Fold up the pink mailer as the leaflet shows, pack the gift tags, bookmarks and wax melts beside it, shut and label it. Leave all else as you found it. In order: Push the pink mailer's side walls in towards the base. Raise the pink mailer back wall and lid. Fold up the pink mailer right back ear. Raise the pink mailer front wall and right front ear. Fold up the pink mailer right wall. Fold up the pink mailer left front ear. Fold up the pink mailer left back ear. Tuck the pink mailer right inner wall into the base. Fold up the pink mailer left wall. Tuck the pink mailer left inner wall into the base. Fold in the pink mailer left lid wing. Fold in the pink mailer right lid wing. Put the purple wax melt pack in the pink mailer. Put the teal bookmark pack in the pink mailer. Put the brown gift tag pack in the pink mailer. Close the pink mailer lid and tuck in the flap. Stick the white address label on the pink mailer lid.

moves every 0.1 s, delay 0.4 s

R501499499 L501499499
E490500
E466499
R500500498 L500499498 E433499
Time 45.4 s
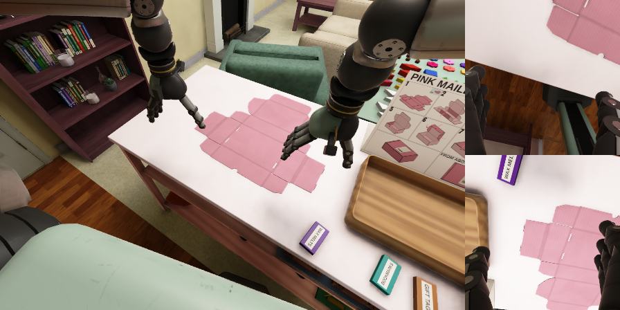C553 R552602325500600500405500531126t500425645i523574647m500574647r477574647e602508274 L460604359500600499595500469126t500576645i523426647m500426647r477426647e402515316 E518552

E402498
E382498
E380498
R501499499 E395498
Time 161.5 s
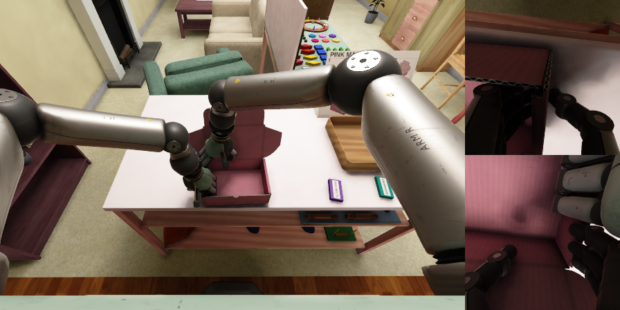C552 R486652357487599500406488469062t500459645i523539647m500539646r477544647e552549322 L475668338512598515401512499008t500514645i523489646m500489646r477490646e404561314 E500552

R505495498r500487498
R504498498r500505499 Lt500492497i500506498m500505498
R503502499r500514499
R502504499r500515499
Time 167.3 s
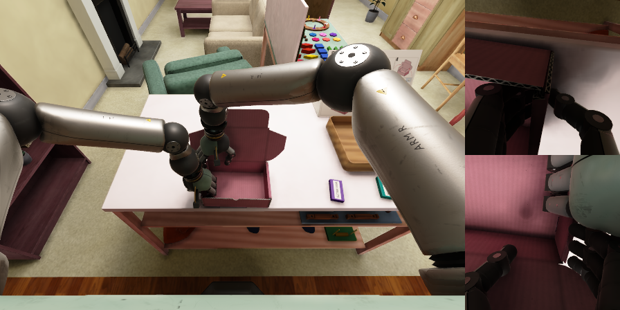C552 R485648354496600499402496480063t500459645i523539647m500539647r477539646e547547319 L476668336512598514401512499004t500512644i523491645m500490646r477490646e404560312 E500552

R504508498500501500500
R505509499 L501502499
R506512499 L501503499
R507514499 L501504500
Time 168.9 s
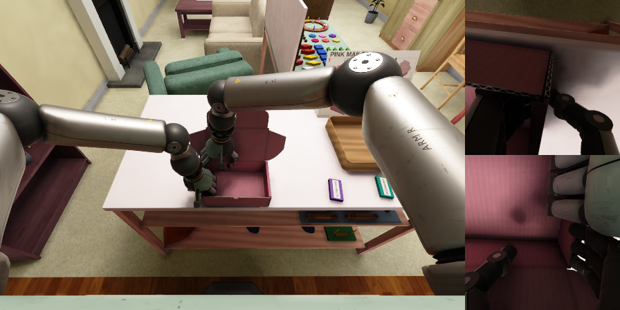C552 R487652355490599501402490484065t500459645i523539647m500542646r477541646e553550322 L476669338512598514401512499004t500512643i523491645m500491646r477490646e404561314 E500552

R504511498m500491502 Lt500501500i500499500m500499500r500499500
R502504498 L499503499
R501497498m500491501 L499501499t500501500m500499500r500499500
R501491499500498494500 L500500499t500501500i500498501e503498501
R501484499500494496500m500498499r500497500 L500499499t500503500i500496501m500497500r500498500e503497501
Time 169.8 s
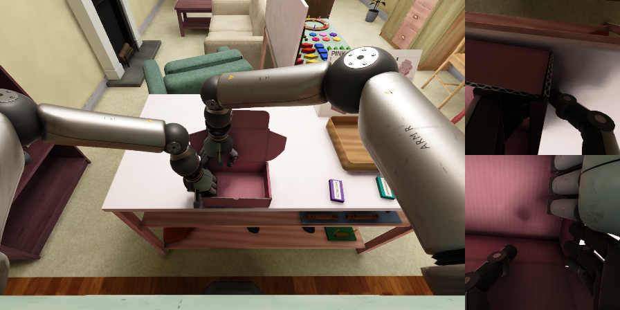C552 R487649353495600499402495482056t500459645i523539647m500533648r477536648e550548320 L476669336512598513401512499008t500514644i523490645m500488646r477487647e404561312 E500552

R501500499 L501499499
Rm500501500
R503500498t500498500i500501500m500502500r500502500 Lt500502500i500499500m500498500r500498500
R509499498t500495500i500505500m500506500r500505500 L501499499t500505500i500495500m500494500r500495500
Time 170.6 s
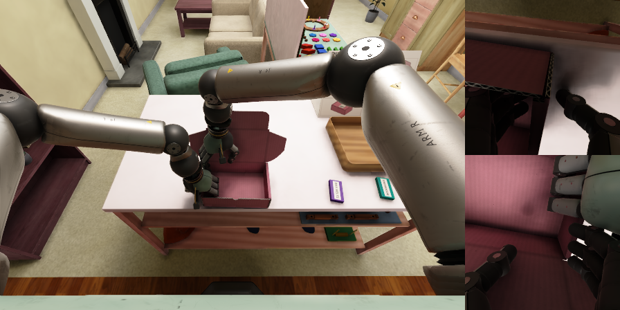C552 R489646353496600499403496474063t500459645i523539647m500539647r477539647e550545320 L476669336512598514401512499032t500526645i523476647m500476647r477475647e404561312 E500552

R529501479500515498500t500487500i500514500m500512500r500512500 L500476499499503494500
R523508481500513498500t500488499i500512499m500510499r500510499 L499470499498504493500
R516517486500509498500i500507499 L499468500498503492500e481485489
R509528492500505499500m500503500 L496471501497501491500e478487486
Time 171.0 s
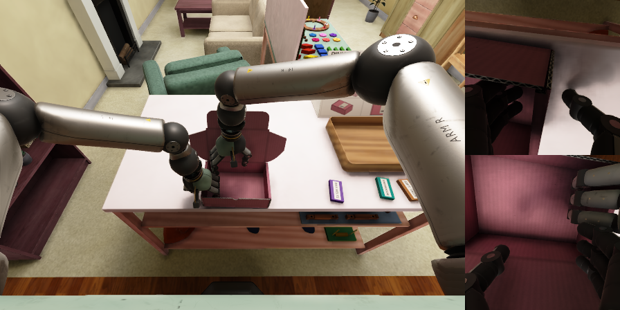C552 R499645350498600499401498485086t500448646i523551647m500551647r477551647e560544320 L476667336513598514401513499048t500534645i523468647m500468647r477468647e404560312 E500552

R503534497t500498500 L493472502496498489500
R500530499 L486477503493493484500
R500522499 L479480504490489480500
R500510499 L476482504488487478500
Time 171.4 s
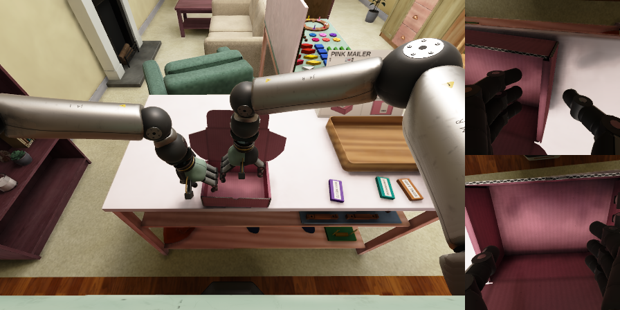C552 R508650343500600500400500502108t500437645i523563646m500562646r477562647e570545320 L475654336524596511403524503049t500534645i523467647m500468647r477467647e395554307 E500552

L476482504488486478500
L476483505488485477500
L478483506488485477500
L480485507488486479500
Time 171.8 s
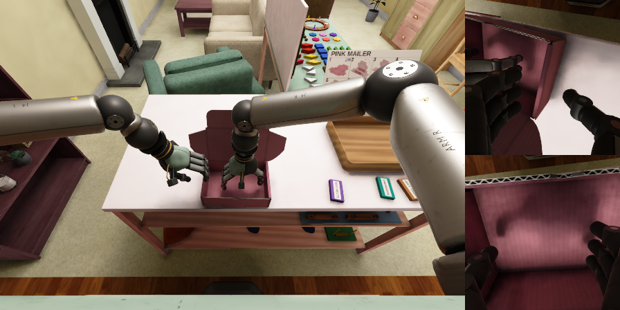C552 R509662343500600500400500502110t500435645i523563646m500563647r477563646e569553320 L469644338547588504412547488049t500534645i523467647m500467647r477467647e380553295 E500552

L482487511487486480500
L485492519483486482500
L490498527481486484500e507512511
L495500531480487485500
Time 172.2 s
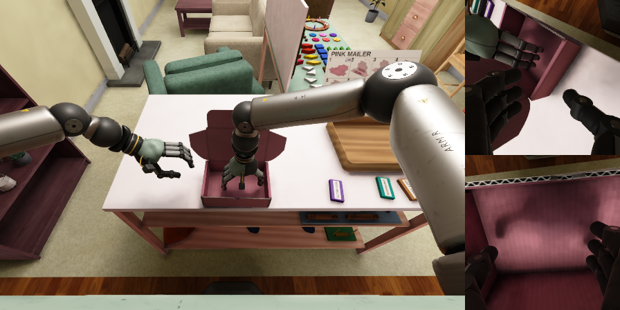C552 R509662343500600500400500502110t500435645i523563646m500563647r477563646e569554320 L459636341573569503438568460049t500534645i523467647m500467647r477467647e367558279 E500552

L495501531479487486500
L494501531479486486500
L494500529481487486500
L496500523484489489500
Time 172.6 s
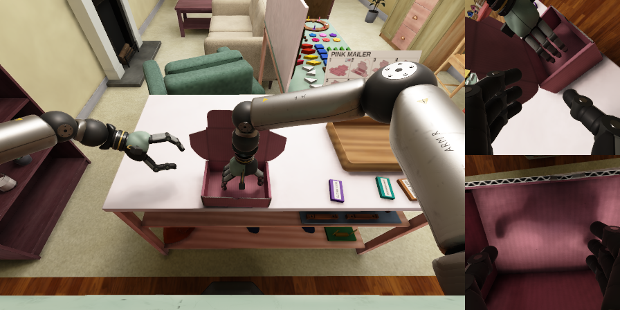C552 R509662343500600500400500502110t500435645i523563646m500563647r477563646e569554320 L454633349586551505464568436049t500534645i523467647m500467647r477467647e366563276 E500552

L498500517488492492500
L500499508494496495500
hold
hold
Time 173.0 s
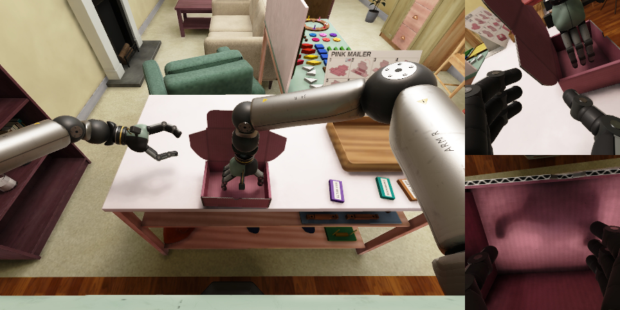C552 R509662343500600500400500502110t500435645i523563646m500563647r477563646e569554320 L451633363594533509491548413049t500534645i523467647m500467647r477467647e371572282 E500552

hold
R500500499
R500501499 L501500500500499501500
R500503498500501500500 L502502504497498500500
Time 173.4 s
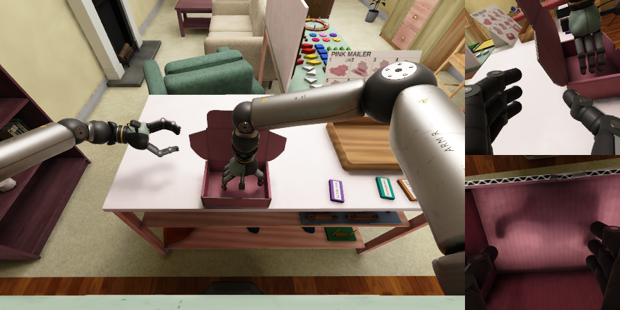C552 R509662343500600500400500502110t500435645i523563646m500563647r477563646e569554320 L450633368596527512501538408049t500534645i523467647m500467647r477467647e374576283 E500552

R500504497 L503504508493498499500
R500507498500501500500 L505507514488496498500
R501511499 L507509519486495498500
R501514499 L508511520484495498500
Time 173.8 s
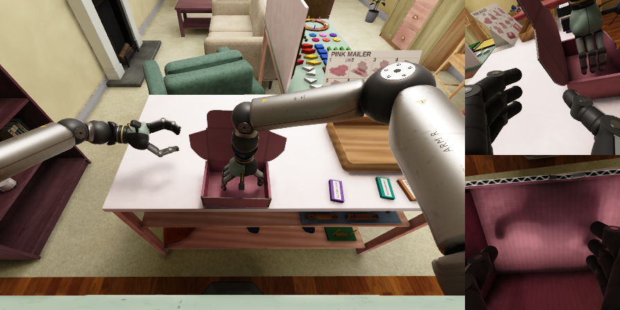C552 R509663343500600500400500503110t500435645i523563646m500563647r477563646e569554320 L450633368595527513502538407049t500534645i523467647m500467647r477467647e374576283 E500552

R501515499 L510509518484495498500
R501513498 L520506509485498499500
R502510498 L530504498486502499500
R502511498 L527500488490505499500
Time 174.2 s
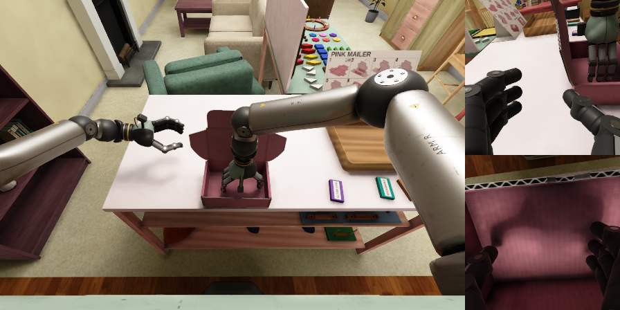C552 R509666343500600500400500504110t500435645i523563646m500563647r477563646e568557320 L452637374595527513507523403049t500534645i523467647m500467647r477467647e379580288 E500552

Rt500501500 L519498480495507499500
L512497475497508499500
Ri500500501r500500501 L511497472497509500500
Rt500502501 L515496475498509500500
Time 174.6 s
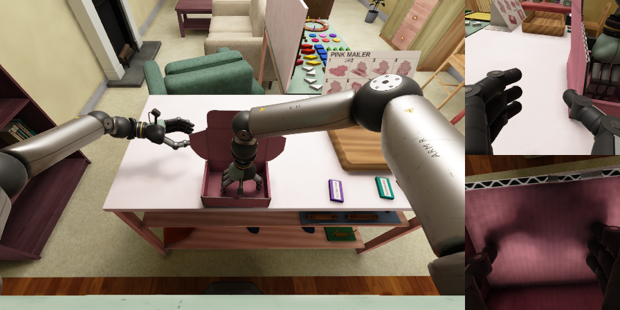C552 R508669343499600501400499504111t500434645i523563646m500563646r477563646e568559321 L461640378596527508508498400049t500534645i523467647m500467647r477467647e388583297 E500552

Rr500501501 L519497479498509499500
Rt500503501 L525497488497510499500t500503501e516494517
Rm500501500e491503501 L530496497497511500500t500505501
Rt500503501 L532495505
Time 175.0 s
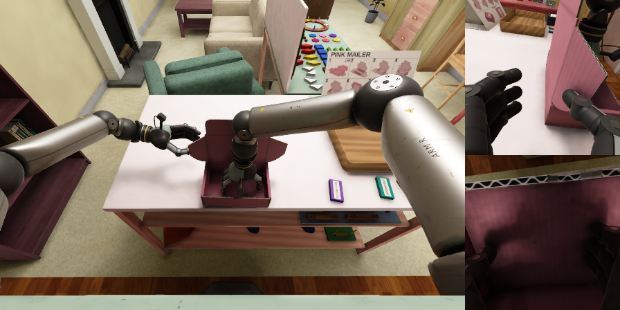C552 R508669343499600501400499504111t500434644i523563646m500563646r477563646e568559321 L466639367596526495496493400048t500533644i523467647m500467647r477467647e388581297 E500552

L532495509501500500500t500506501
Rt500504502 L523497509506497499500
Ri500499500 L515498508511498498500
Rt500504502 L509498506515500498500
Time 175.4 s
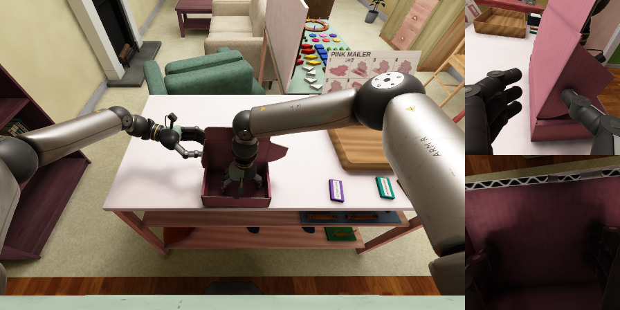C552 R508669344499600501400499504111t500434644i523563647m500562647r477562647e568558321 L476637363595525480482490402047t500533644i523467647m500467647r477467647e394578303 E500552

Rm500501500 L507499504516502498500t500499501
R502511498t500505501 L506499504517502497500t500497501
Ri500499500 L507498504517502497500t500496500
Rr500502500 L506498503517503498500
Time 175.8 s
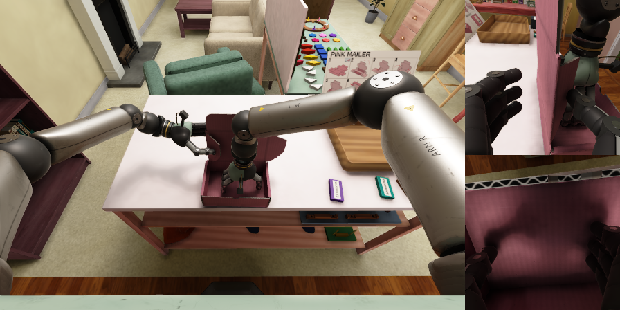C552 R508669344499600501400499504111t500434645i523563647m500563647r477563647e567558321 L483636366595525483483498401053t500538645i523467647m500467647r477467647e397580305 E500552

L506498503516504498500t500495499
L506498504516503497500
Rt500505501 L506498504516503497500t500496499
Rr500501500 L504499502513502498500t500496500
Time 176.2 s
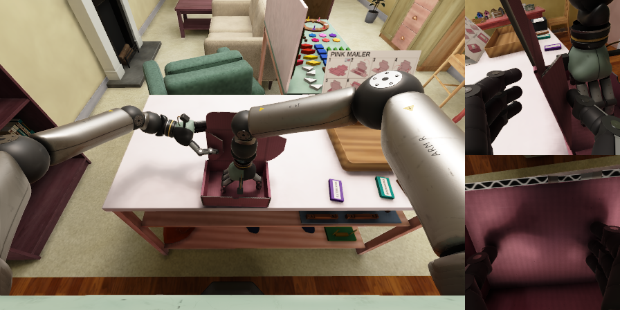C552 R508669344499600501400499504111t500434645i523563647m500563647r477563647e567558321 L486635368596525486480527406053t500538646i523467647m500467647r477467647e397580305 E500552

L504499502509502499500t500496500
Ri500498500
Rt500506502
Lt500498499
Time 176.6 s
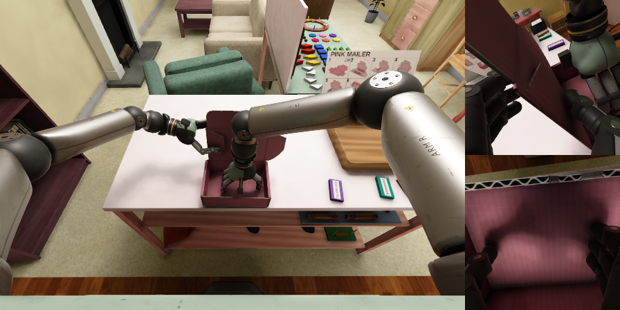C552 R508669344499600501400499504111t500435645i523564646m500563647r477563647e567558321 L488635369596525487477547415050t500536645i523467647m500467647r477467647e398579306 E500552

hold
Rm500499500
hold
Rt500505501i500496501m500498500r500498500 L499499500
Rt500506500i500493500m500494500r500495500 L494498497
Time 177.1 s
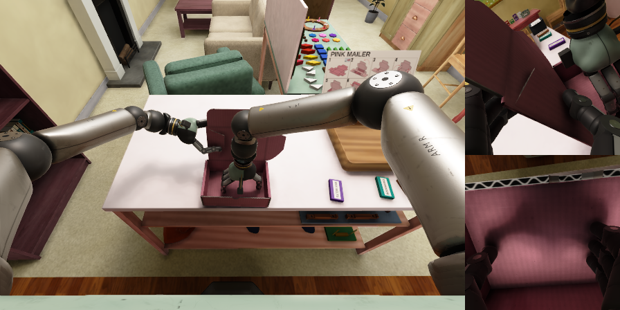C552 R508669344500600501400500504111t500435645i523563646m500564646r477563646e567558321 L489635370596525487476553419049t500534645i523467647m500467647r477467647e398579306 E500552

Rt500509500i500490500m500491500r500491500 L487497493500499502500t500499500
Rt500513501i500487501m500488501r500488501 L476495489501499503500
Rt500515501i500485501m500485501r500485501 L468494486503501504500
Ri500485501m500485501r500485501 L460494486507503506500e476475489
R505508497i500485501m500485501r500485501 L457494487511506508500t500501500e480468489
R505500495t500513501i500485501m500486501r500485501 L465497484515508510500e483467492
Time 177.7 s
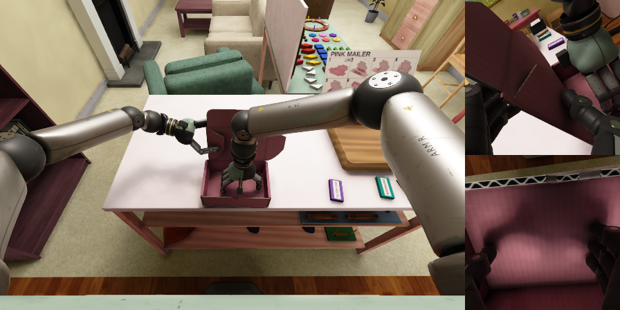C552 R507669343499600500400499504111t500433644i523561646m500562646r477562646e566558321 L486634368596526488476553419049t500534645i523467647m500467647r477467647e395578304 E500552

R505488492t500512501i500486501m500486501r500486501 L479499479519509511500
R505469491t500509501i500488501m500487501r500487501 L491501474522510512500
R504453490t500507500i500495500m500489500r500489500 L500502471522511513500
R505449490t500508500i500495500m500495500r500495500 L503504469522511514500
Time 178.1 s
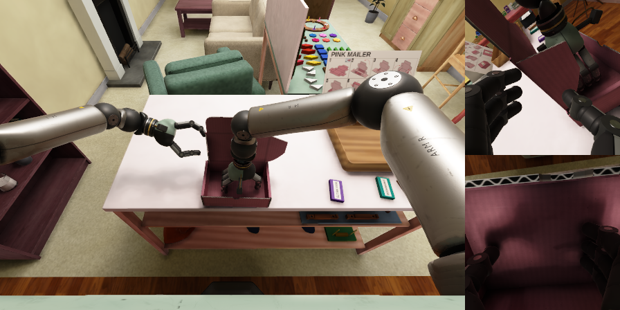C552 R508669343499600501400499504097t500439644i523552646m500553646r477553646e567558321 L469632362593535488468559426048t500533645i523467647m500467647r477467647e384568298 E500552

R508453493500501501500t500510500i500496500m500495500r500495500 L503505471523510513500
R517463496498504507500t500511500i500496500 L503505472523510513500
R526475498497508514500t500511500m500498500r500498500e561492482 L504505471522511513500
R534485499497511520500t500511499i500493499m500493499r500493499 L505505471522511513500e490497486
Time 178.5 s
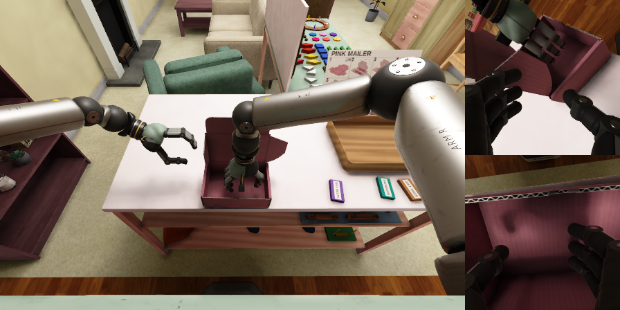C552 R509657339500600500400500504070t500450645i523537647m500538647r477538647e571550319 L463633351583554489448571452049t500534645i523467647m500467647r477467647e376555291 E500552

R538489500497512522500t500501500i500499500m500500499r500499500 L507505472521510514500
R539491500496513523500t500501500m500501500r500501500 L514505479515507517500
R539493500496513524500t500500501r500503500 L523505487507504521500
R539493501496513524500t500501500 L532505496500501525500
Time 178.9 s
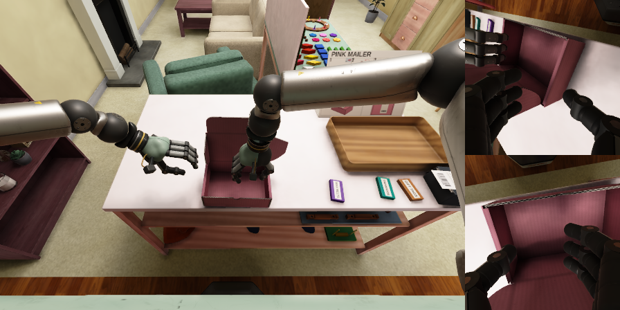C552 R514642338493600499401493508057t500459645i523534647m500533647r477533647e589542315 L464636341572570498431570483049t500534645i523467647m500467647r477467647e372548285 E500552

R539494501496513524500 L538504501496499527500e573487565
R537493500497512523500 L540504502494498526500e584502560
R535493499497512522500 L540506501493497525500e591500550
R530493503495512521500 L535512503495497521500e587500536
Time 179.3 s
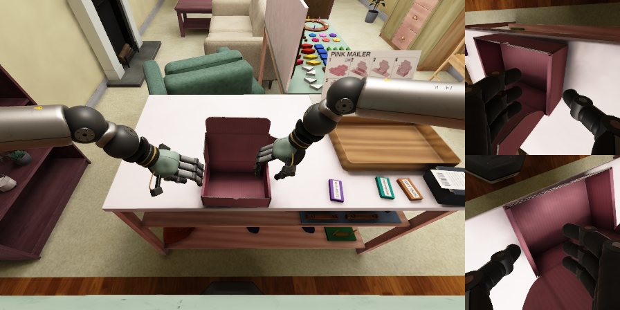C552 R531636338456590499414458529051t500464645i523532647m500533646r477532647e620550296 L469639331551586510414550510049t500534645i523467647m500467647r477467647e374545289 E500552

R526495509491513520500 L530522506497498516500e576508523
R518497518487513518500 L524535511498499509500
R510500526484513516500 L518544514
R506501530482512515500 L512539513
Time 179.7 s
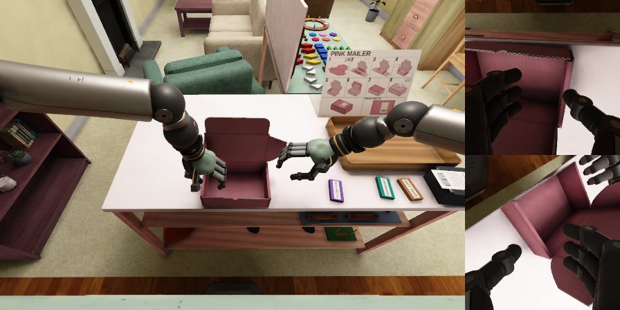C552 R543633338431573504436437544051t500465645i523532647m500533647r477533646e636557273 L482641331519598504402518506049t500534645i523467647m500467647r477467647e407541313 E500552

R506501531481512514500 L508529510
R507501529481513514500 L505515505
R508500528481513514500 L502505500
R506500523485511512500
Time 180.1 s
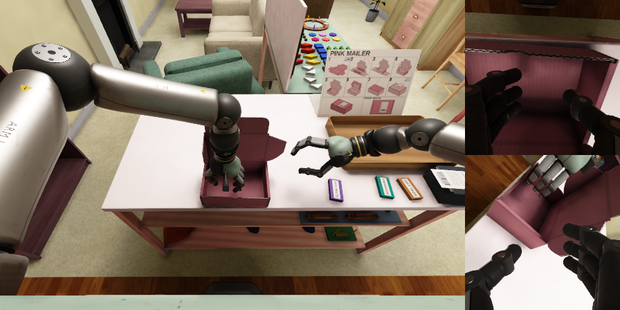C552 R553631346414549510469432567050t500465645i523532647m500533647r477533646e637562269 L495655336498600499400498503049t500534645i523467647m500467647r477467647e432549320 E500552

R504500517489508509500
R502500510494505505500
R499499503498502502500
hold
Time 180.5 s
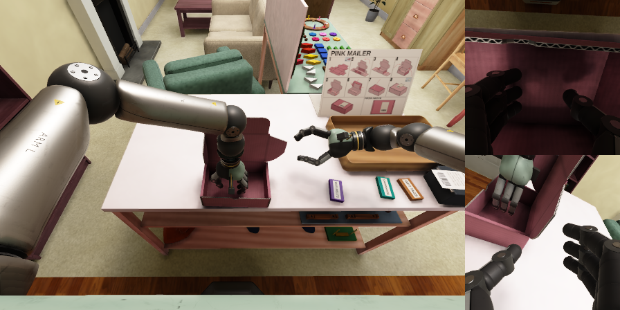C552 R557631358407535514493449586050t500465645i523532647m500533647r477533646e633570275 L498663339499600499400499503049t500534645i523467647m500467647r477467647e437554320 E500552

hold
hold
hold
R498499499
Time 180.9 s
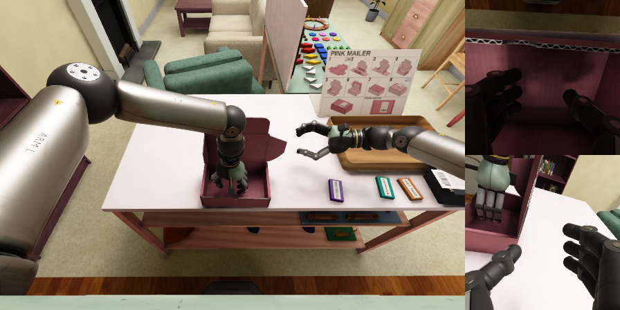C552 R558631365405526518507462592050t500465645i523532647m500533647r477533646e631574276 L498663339499600500400499503049t500534645i523467647m500467647r477467647e437554320 E500552

R497498499 L498500499
R497498499 L497500499
hold
hold
hold
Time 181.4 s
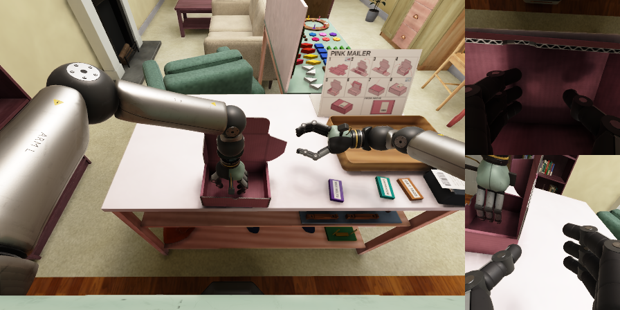C552 R558631365405526518507462592050t500465645i523532647m500533647r477533646e632574276 L498663339499600500400499503049t500534645i523467647m500467647r477467647e437554320 E500552

L500500499t500504501i500497500m500496500r500497500
R499499500 L500501498t500507501i500493500m500493500r500493500
R498501502497501500500 L500502498500499500500t500510500i500490500m500490500r500490500
R497503506493502501500 L500504498t500512500i500488500m500488500r500488500
R496506510488504502500 L500508498t500513500i500488500m500488500r500488500
R494507513485505503500e488507515 L499511499501499500500t500513500i500488500m500488500r500488500
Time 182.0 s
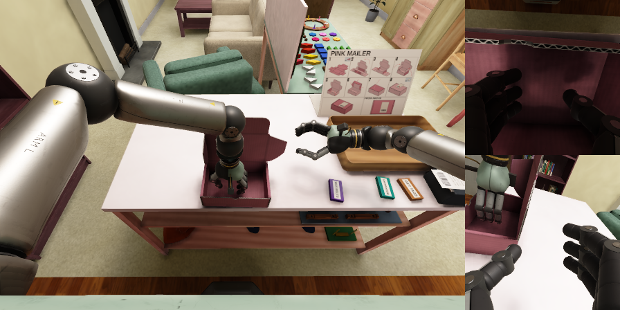C552 R558631365405526518507462592050t500465645i523532647m500533647r477533646e631574276 L497664339499600500400499503050t500535645i523467647m500467647r477467647e437555320 E500552

R492507514484505503500e486507517 L499514499t500513500i500488500m500488500r500488500
R488506513484504503500e484509517 L499515499t500513500i500488500m500488500r500488500
R478506505485501503500e484508517 L498514499t500512500i500488500m500488500r500489500
R469505496487497502500 L498516498i500486499m500486499
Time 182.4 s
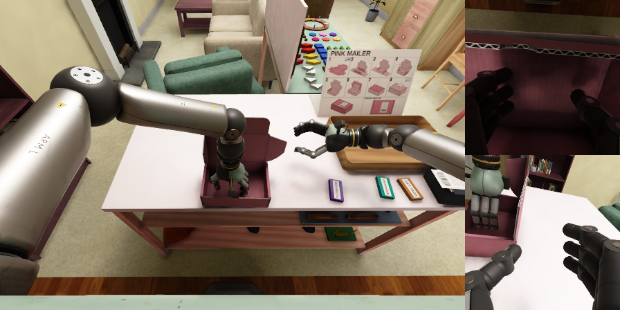C552 R557633368405527519511472595050t500465645i523532647m500533647r477533646e629576279 L498666338499600499400499502073t500546645i523455647m500455647r477455647e437556321 E500552

R473503487491493502500 L500516498500500502500t500507499i500485499m500485499
R482502479494491501500 L500516498i500486498m500486498
R486502474496491501500 Lm500488498
R486501474498491501500 Lt500501500i500498500
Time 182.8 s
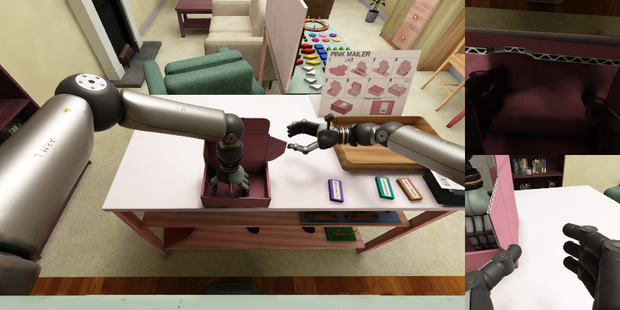C552 R552636374405526517516496599050t500465645i523532647m500533647r477533646e624579287 L498670339501600500400501502094t500560646i523447647m500447647r477441647e437559321 E500552

R480501479498490501500 Lt500499500i500504501m500502500
R474499485497489500500t500498501 Li500506501m500506501
R469497493497490500500t500496501 Lt500497501r500498501
R468495502498493501500 Lt500496501i500506501m500504501
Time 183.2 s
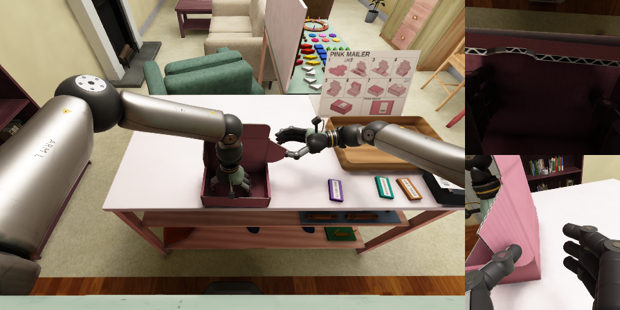C552 R542638365403525502504507600050t500466645i523532647m500533647r477533646e621579290 L498670340501600501400501502116t500567644i523432646m500433646r477438646e437560321 E500552

R471496508502499500500t500495501 Lt500495502i500506501r500497501
R476495511506504500500t500496501 Lt500494502i500506502m500503501
R485495508511503501500 Li500507502r500497501
R492496505515500501500 Lt500494503m500503501r500496501
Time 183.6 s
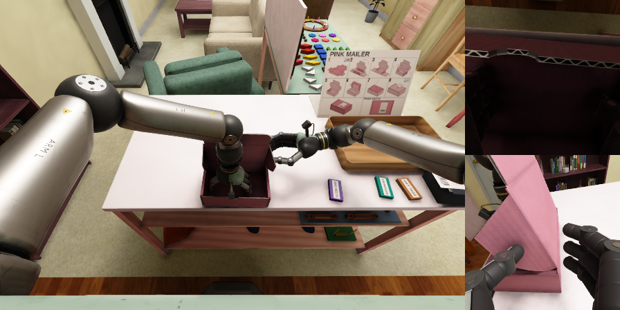C552 R533638358404525487490510599047t500468644i523532647m500533647r477533646e617578295 L498670340501600501400501502116t500568643i523433646m500435646r477439646e437560321 E500552

R495496504518498501500 Lt500493503i500507502m500503501
R495497504518498501500t500501500 Li500508502m500503501r500496500
R495498503517498501500 L497515498t500492503m500503501
R495498502517497500500t500502500 Lt500492502i500508501
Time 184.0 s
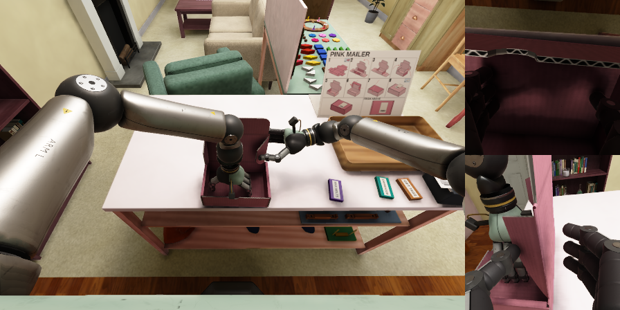C552 R524636361404525489490505599052t500464645i523532647m500533647r477533646e614580297 L499670340501600501400501502115t500568644i523434646m500435646r477438646e437560321 E500552

R495497503518497500500t500503500e501493502 Lr500495500
R495496503517498501500e502493501 Lt500491502i500509502
R495497503517498501500t500504500e501497500
R495497503518497501500 Lt500491502m500504501r500495499
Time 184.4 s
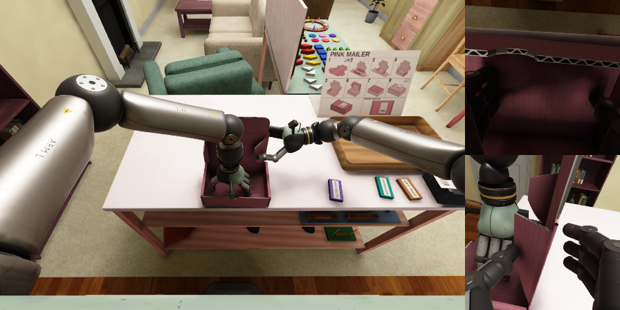C552 R522634363404525493487475596053t500462645i523532647m500533647r477533646e615579297 L499670340501600501400501502113t500567645i523435646m500436647r477438647e437559322 E500552

R495497503518497501500t500503499 Lt500491502
R495497503516497501500t500503499 Lt500490502
R497497502512498501500 Li500508502r500499500
R498496502506499501500 Lt500489502m500504501r500502500
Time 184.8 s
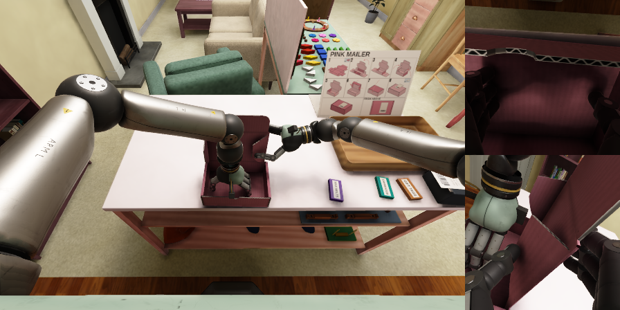C552 R521633364404526496483451586052t500464645i523532647m500533647r477533646e616576297 L498670340501600501400501502112t500566645i523436646m500436647r477438647e437559322 E500552

R499491506499500500500 Lr500503500
R499483512493500500500 Lt500488502i500508502r500503500
R500478516489500500500
R500477516489500500500
